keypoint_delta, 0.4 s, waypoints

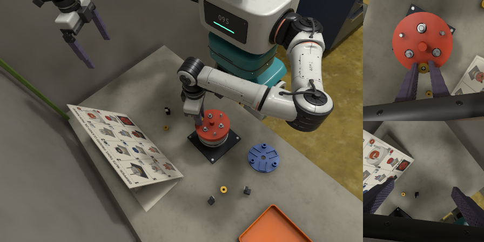R -381 504 606, 0 100 0, 23 0 97, 128. L -50 717 417, 0 100 0, -26 0 -97, 23. Base. Camera 866, -14 86 49, 99 16 0

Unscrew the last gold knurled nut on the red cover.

R500500500 L500500500522500525478500476
